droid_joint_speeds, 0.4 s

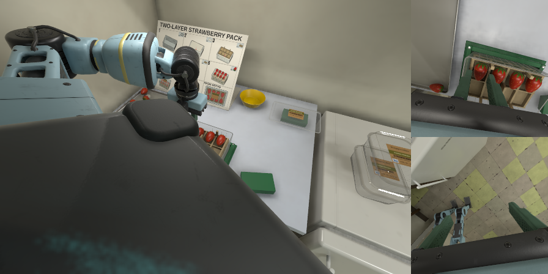R joints 8 109 14 132 105 -79 44, 331 -373 200, 0 0 -100, 0 -100 0, 110. L joints 87 90 -76 125 -97 85 65, 335 442 98, -2 5 -100, 48 -88 -5, 30. Torso joints 463. Base. Head 53 50. Camera 124 62 527, 39 52 -76, 80 -60 0

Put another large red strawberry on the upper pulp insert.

[0.01, 0.00, 0.00, 0.00, 0.00, 0.00, 0.00, 0.00, 0.32, 0.41, -0.25, 0.22, 0.18, 0.03, 0.90, 0.62, -0.001, 0.000, 0.000, 0.000, 0.00, 0.00]
